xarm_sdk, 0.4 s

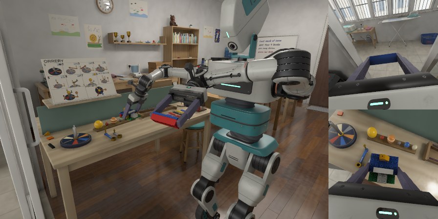R 398 -529 128, 15 -48 -86, -95 -30 0, 95. L 582 50 312, 90 21 -38, 23 -97 0, 95. Base. Camera 936 474 517, -60 -74 -30, -77 63 0
right.set_servo_cartesian([397.6, -528.9, 128.0, -179.7, -30.1, -72.7])
right.set_gripper_position(631)
left.set_servo_cartesian([581.9, 50.2, 311.7, 180.0, -67.7, 13.1])
left.set_gripper_position(631)
base.move(0.0, 0.0, 0.0)

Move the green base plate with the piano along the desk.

right.set_servo_cartesian([354.9, -589.9, 94.4, -180.0, -30.2, -89.6])
right.set_gripper_position(565)
left.set_servo_cartesian([581.8, 50.2, 311.8, 180.0, -67.7, 13.1])
left.set_gripper_position(565)
base.move(-0.1, 0.0, 0.0)
